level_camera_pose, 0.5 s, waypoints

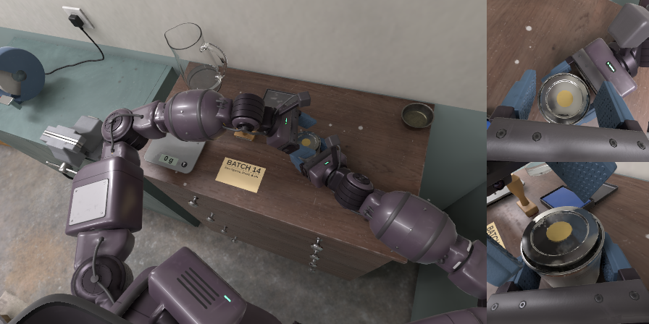R 38 728 373, -54 26 80, 83 1 56, 71. L 40 663 374, 76 64 -9, -13 1 -99, 76. Camera 1713, -16 89 43, 98 18 0
R510682343446526580583501556071 L510666344576564491487501401076

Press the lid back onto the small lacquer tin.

R510682343446526580583501556061 L510664344
